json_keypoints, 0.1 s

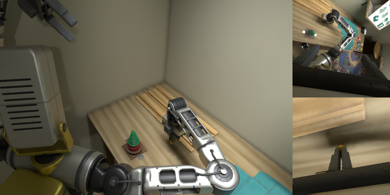R 358 -342 61, 0 0 -100, -62 -78 0, 6. L 226 -44 581, 1 -71 -70, -54 -60 59, 110. Base. Camera -180 -378 754, 73 22 -64, 29 -96 0
{"right": {"points": [357.4, -341.9, 180.8, 365.5, -331.6, 60.8, 349.5, -351.7, 60.8]}, "left": {"points": [224.9, 41.6, 665.3, 191.3, -82.4, 619.4, 261.3, -4.7, 542.2]}, "base": [0.0, 0.0, 0.000]}

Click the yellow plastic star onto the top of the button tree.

{"right": {"points": [349.3, -319.6, 215.4, 353.4, -310.2, 95.4, 345.2, -328.5, 95.4]}, "left": {"points": [224.9, 41.7, 665.3, 191.2, -82.3, 619.4, 261.2, -4.6, 542.2]}, "base": [0.0, 0.1, 0.000]}
